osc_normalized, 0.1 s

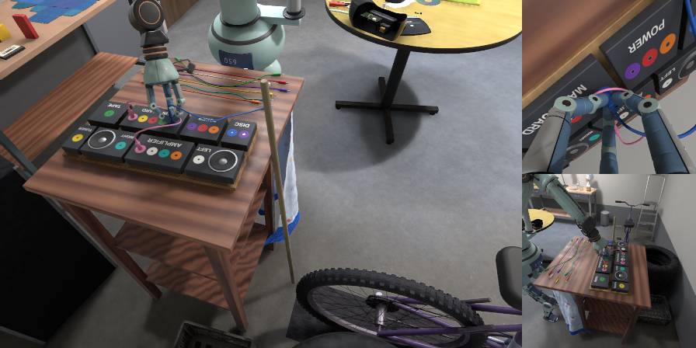R 586 14 933, 43 22 -88, 78 40 48, 5, tips 0 -10 143, 9 6 146, -9 5 145. Base. Camera 1146 456 1478, -60 -21 -77, -27 96 -5

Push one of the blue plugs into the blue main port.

[0.002, 0.000, -0.003, 0.000, 0.000, 0.000, 0.65, 0.000, 0.000, 0.000, 0.000, 0.000, 0.000, 0.000, 0.000, 0.000, 0.000, 0.000, 0.000]
